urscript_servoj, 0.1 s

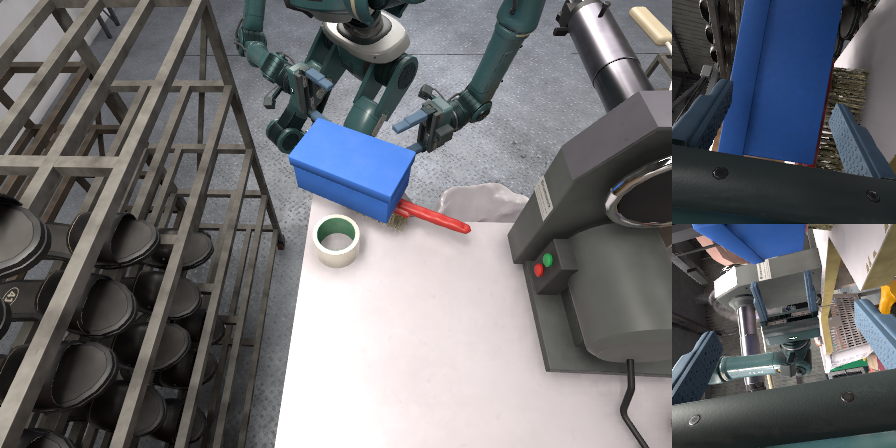R joints 21 3 -67 107 -118 27 -127, 256 255 102, -1 100 0, 0 0 -100, 110. L joints 12 117 -102 124 -106 -85 -97, 233 455 111, 98 -19 -2, -2 1 -100, 81. Torso joints 271. Camera 710 829 730, -33 -43 -84, -74 67 -4
servoj([0.3659, 0.0463, -1.1622, 1.8619, -2.0572, 0.4749, -2.2182]) # right
rq_move(0) # right
servoj([0.2049, 2.0416, -1.7769, 2.1617, -1.8517, -1.4921, -1.6976]) # left
rq_move(68) # left
set_torso([0.271])

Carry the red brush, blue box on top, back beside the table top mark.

servoj([0.2143, 2.0468, -1.8694, 2.1390, -1.7364, -1.5732, -1.7049]) # left
rq_move(126) # left
